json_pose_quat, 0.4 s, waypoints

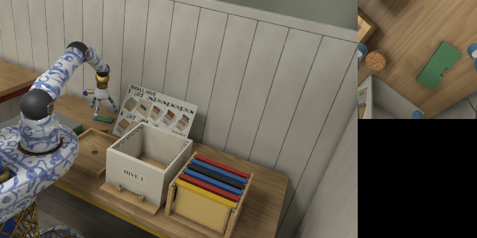R 610 218 808, -3 0 -100, 92 39 -3, 142, tips 0 -82 147, 71 41 147, -71 41 147. Base. Camera -560 -905 1714, 77 41 -49, 53 -84 14
{"arm": {"position": [0.610, 0.218, 0.808], "rotation": [0.010, -0.552, -0.834, 0.008], "gripper": 0.142, "thumb": [0.000, -0.082, 0.147], "index": [0.071, 0.041, 0.147], "middle": [-0.071, 0.041, 0.147]}, "base": [0.000, 0.000, 0.000]}

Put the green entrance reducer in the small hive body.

{"arm": {"position": [0.609, 0.217, 0.729], "rotation": [0.012, -0.549, -0.836, 0.012]}}
